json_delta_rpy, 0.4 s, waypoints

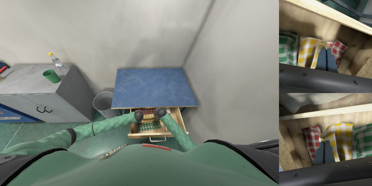R 513 -205 725, 36 1 -93, -93 -9 -36, 2. L 500 -11 726, 36 -1 -93, 93 8 35, 2. Base. Camera 131 -5 1655, 58 -3 -81, -5 -100 0

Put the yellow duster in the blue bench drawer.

{"right": {"position": {"x": -1.3, "y": -1.0, "z": -8.8}, "rotation": {"roll": -0.4, "pitch": 3.7, "yaw": -0.4}, "grip": 0.01}, "left": {"position": {"x": -0.7, "y": 1.8, "z": -9.2}, "rotation": {"roll": 0.5, "pitch": 4.1, "yaw": 0.3}, "grip": 0.00}}
